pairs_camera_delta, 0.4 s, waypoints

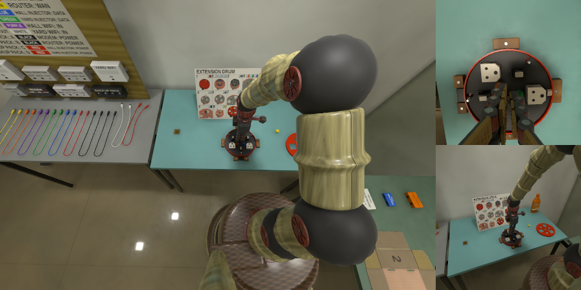R 112 -39 907, 0 45 89, 2 -89 45, 3. Base. Camera 860, 0 -45 -89

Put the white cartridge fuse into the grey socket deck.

position x=+0 y=+4 z=+9 rotation rx=+0.1 ry=-0.1 rz=+0.0 grip=-3
